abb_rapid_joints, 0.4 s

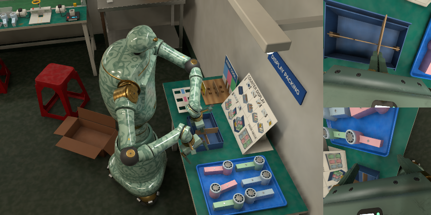R joints 38 67 -44 123 77 -85 -56, 459 -315 123, 42 7 -91, -69 -63 -37, 110. L joints 85 -12 -101 73 -146 100 80, 460 -106 88, 27 10 -96, 37 -93 0, 2. Torso joints 332. Base. Camera 497 -1319 1489, -16 69 -71, 98 20 -2
T_ROB_R: MoveAbsJ [37.7,67.0,-43.5,122.9,77.3,-85.5,-56.5], vmax, fine, tool0;
T_ROB_R: g_MoveTo 110.0;
T_ROB_L: MoveAbsJ [84.7,-11.6,-101.5,72.5,-146.4,100.4,79.6], vmax, fine, tool0;
T_ROB_L: g_MoveTo 1.7;
Set_torso [331.7];
Set_base [0.0,0.0,0.0];

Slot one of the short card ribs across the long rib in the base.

T_ROB_R: MoveAbsJ [37.7,67.1,-43.5,122.9,77.3,-85.5,-56.4], vmax, fine, tool0;
T_ROB_L: MoveAbsJ [85.6,-12.5,-104.3,72.3,-145.5,98.5,82.1], vmax, fine, tool0;
T_ROB_L: g_MoveTo 0.0;
